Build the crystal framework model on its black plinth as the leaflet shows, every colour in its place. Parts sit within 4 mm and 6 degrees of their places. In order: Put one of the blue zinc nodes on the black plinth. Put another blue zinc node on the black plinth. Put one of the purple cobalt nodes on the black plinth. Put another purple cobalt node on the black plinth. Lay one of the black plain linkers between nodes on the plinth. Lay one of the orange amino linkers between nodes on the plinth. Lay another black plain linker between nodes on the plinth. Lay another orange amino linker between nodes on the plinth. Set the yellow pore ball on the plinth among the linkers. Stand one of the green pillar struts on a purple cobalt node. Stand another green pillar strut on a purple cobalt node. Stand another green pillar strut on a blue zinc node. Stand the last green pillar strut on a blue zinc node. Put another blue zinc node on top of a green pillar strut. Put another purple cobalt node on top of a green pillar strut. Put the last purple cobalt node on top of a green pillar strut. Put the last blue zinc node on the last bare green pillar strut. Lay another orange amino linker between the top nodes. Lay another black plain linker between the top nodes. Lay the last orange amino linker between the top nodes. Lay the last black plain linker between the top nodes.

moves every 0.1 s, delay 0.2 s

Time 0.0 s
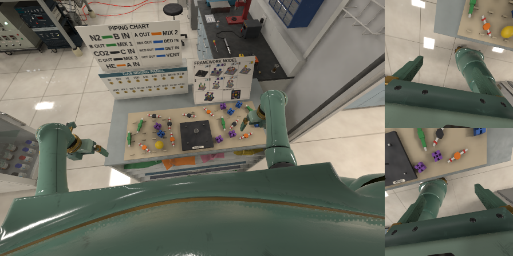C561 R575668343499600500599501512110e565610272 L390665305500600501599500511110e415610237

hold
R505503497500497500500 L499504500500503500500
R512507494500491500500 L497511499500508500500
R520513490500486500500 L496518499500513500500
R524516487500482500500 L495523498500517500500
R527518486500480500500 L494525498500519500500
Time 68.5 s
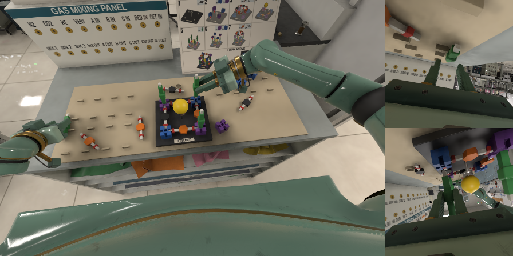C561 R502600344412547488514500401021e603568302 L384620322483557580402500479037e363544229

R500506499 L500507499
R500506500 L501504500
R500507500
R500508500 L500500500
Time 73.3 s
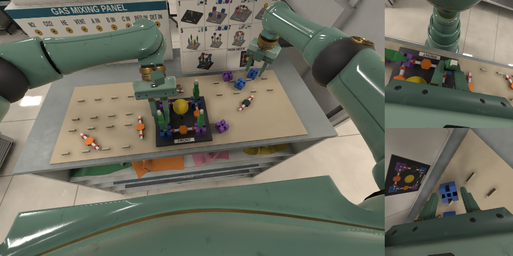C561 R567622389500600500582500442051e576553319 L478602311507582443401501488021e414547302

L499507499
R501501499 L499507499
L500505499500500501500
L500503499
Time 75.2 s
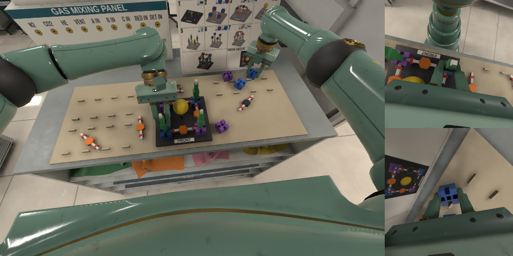C561 R567625389500600500582500442035e573554319 L478607311507582443401500488034e414550302

hold
R499491499 L499492504
R498477498 L498481511501500500500
R489469494500497500500 L492467512504498501500
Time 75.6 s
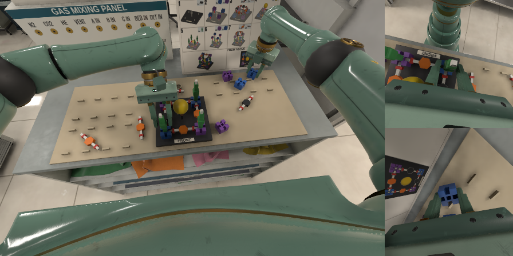C561 R567625390500600500582500442035e572554319 L478606311507582443401500488034e414550302

R474469486500494500500 L485456506509494501517
R461473480500492500500 L477462500514491502500
R454477476499490501500 L473479495516490503500
R452480476499489501500 L470506493517489505500
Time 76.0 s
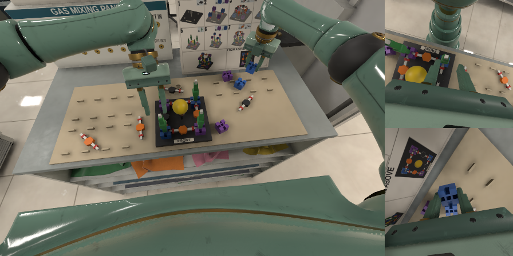C561 R560613386501600501585500447035e582551317 L473592315509587451401500483051e410542301

R452481476499489500500 L468532493518488506500
R451481476499489500500e492488504 L466548492519487507500
R450481475499489500500 L465553492519487508500
R450480475499489501500 L469547493517488508500
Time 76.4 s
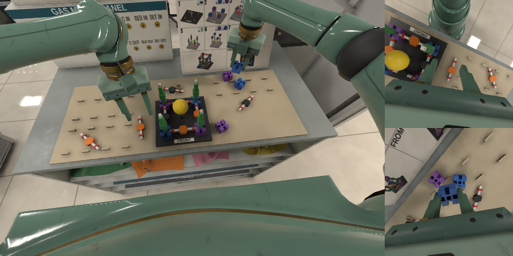C561 R541605376501600501592500460035e585548317 L461598312508597476406500467051e394540292

R451480475499489501500 L476537494513491506500
R452481476500489500500 L485522496508495504500
R451481476500489500500 L493510498
R451481476500490500500
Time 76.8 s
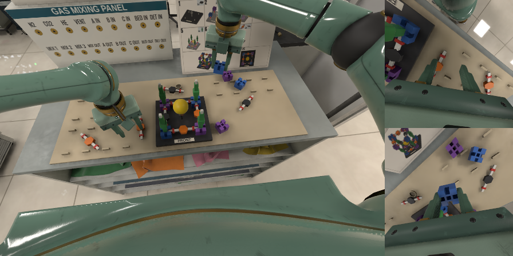C561 R524598367500600500596500473035e579543320 L450615310502600497412500453051e384550282

R452480476500490500500
R452482475500489501500
R451485475499489501500
R450488475500489500500
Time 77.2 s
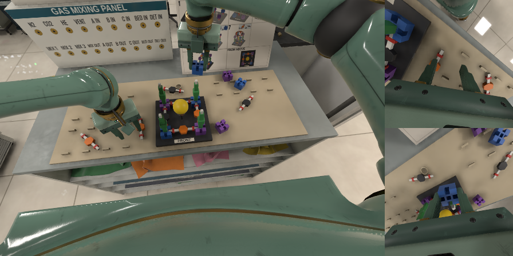C561 R501589356501600500599499490035e567538322 L449617310500600500412500452051e383551280

R450490474500489500500
R455494477500490500500
R463498481500491501500
R476501487500494501500
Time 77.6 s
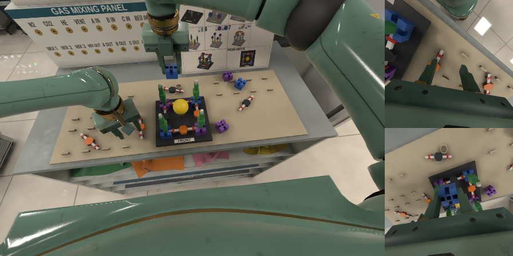C561 R481585345501600500600499506035e551534321 L449617310500600500412500452051e383551280

R490501494
hold
hold
hold
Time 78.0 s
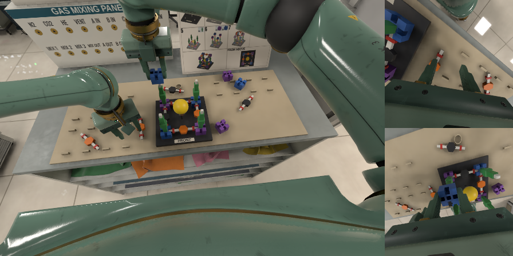C561 R473585341500600500599500513035e542534320 L449617310500600500412500452051e383551280

hold
R500500499
R501501499500499500500
R501502499
R501502499500499500500e501506500
R500506500
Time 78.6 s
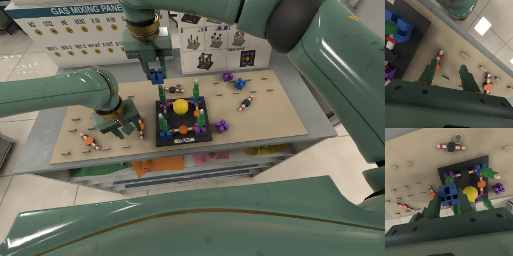C561 R473585341500600500599500513035e542534320 L449617310500600500412500452051e383551280

R500510500
R500513499
R500512499
R500509499
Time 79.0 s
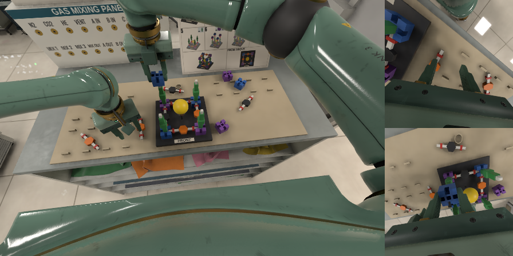C561 R473588341500600500599500514035e542537320 L449617310500600500412500452051e383551280

R500505500
hold
hold
hold
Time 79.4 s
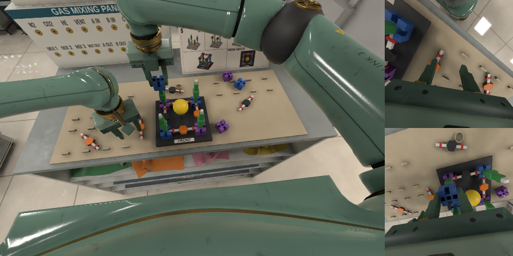C561 R473592341500600500599500514035e542540320 L449617310500600500412500452051e383551280

R500500499500500500512
hold
hold
hold
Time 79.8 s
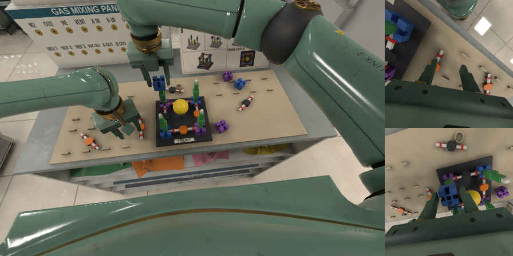C561 R473592341500600500599500514047e542540320 L449617310500600500412500452051e383551280

R501492500 L504493500
R503479501 L512481501
R513471508 L521466502
R530474519 L529453503
R543489528500499500503 L534445504
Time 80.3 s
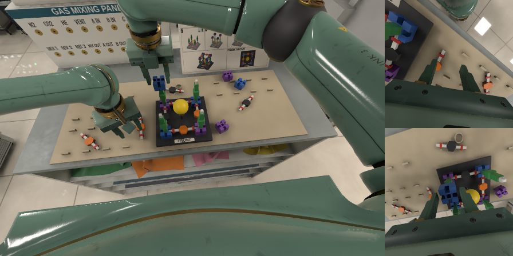C561 R473589341500600500599500514047e543537320 L451614310500600500412500452051e384549282

R550508533 L536443504500500500500
R551523533 L541452504
R550530532500499499500 L548466505
R549532532 L555481507
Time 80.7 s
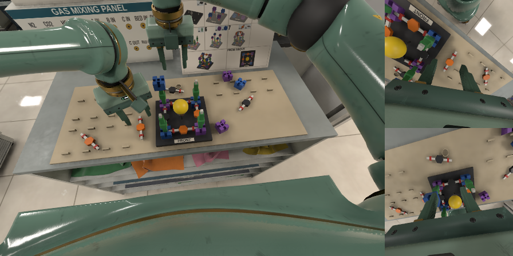C561 R488584351500600500599500515050e554535322 L463593311500600500412500452051e393535292

R550532533e523526497 L561491508
R550532533501499500500 L564497508
R550532532 L566501507
R549532532 L564505507
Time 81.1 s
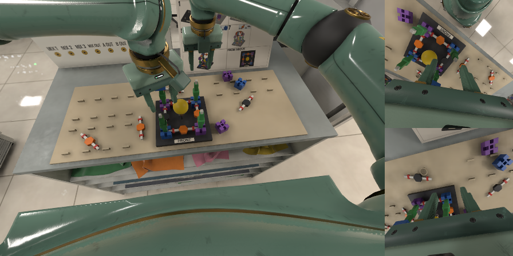C561 R508597365500600499599500516050e566545321 L485583314499600500412499452051e413526302

R548532531500499500500 L560509507
R543530528 L551521506
R533525522501499499500 L538539505
R519517513 L527553504
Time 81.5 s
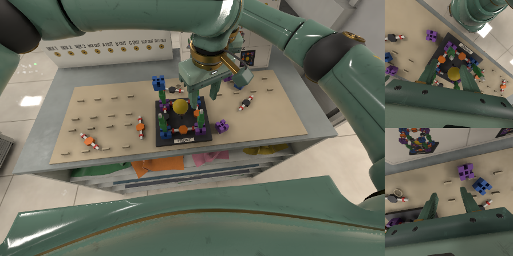C561 R529610379500600499598501517050e570552320 L511585317499600499412499452051e439527307

R507507506 L520561503
L516557502
L512546501
L507530501
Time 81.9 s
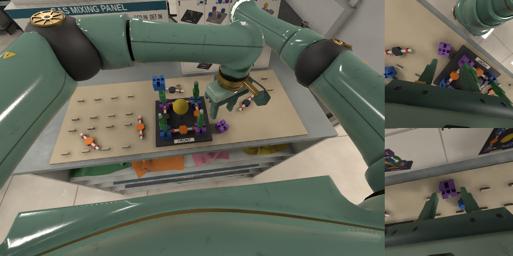C561 R538618385500600499598500518050e567555319 L524604319500600499412499452051e454541307

L503514501
L500504500501500500500
hold
hold
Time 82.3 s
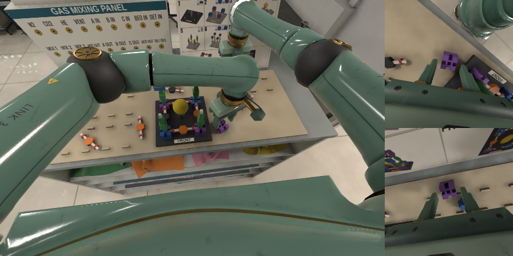C561 R538618386500600500598500518050e567555319 L528617319500600499412500452051e458550305

hold
hold
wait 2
L500504498
L500509498
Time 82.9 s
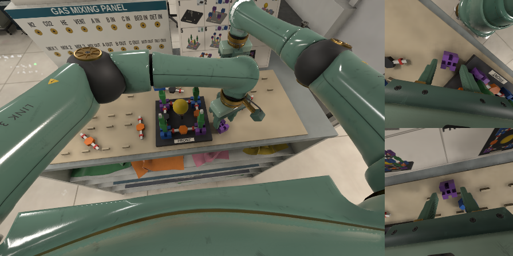C561 R538618386500600500598500518050e567555319 L528617320500600500412500452051e458550305

L500512498
L500513499
L500511500
L500508500500501500460
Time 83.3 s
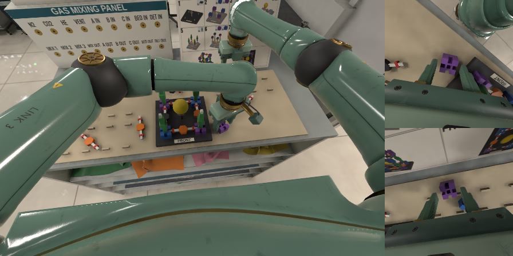C561 R538618386500600500598500518050e567555319 L528621319500600500412500452051e458552304

L500503499500501500460
L500500499500500500463
hold
L500498500
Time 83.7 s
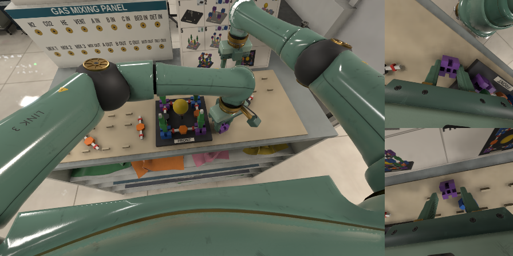C561 R538618386500600500598500518050e567555319 L528624319500600500412500453036e459554304

L499486500
L498470499
L492454498500502500500
L485444497500503500500
L479439496499504500500
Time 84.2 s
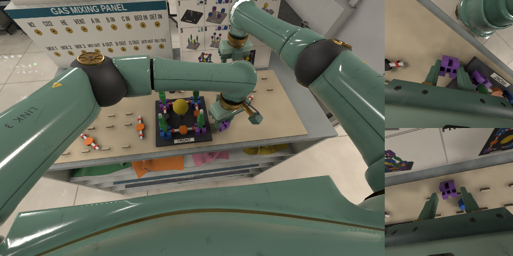C561 R538618386500600500598500518050e567555319 L528618319500600500412500452035e457551304

L476439496499505500500
L470445495499507500500
L463454493499508501500
L451471491499511501500
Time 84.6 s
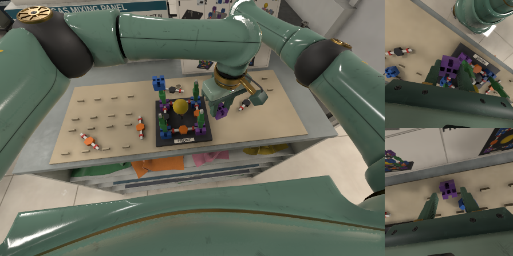C561 R538618386500600500598500518050e567555319 L520595318501600500410501457035e448535307

L441488490499513501500
L436499490499513501500
L437504490499513501500
L448506491500511501500
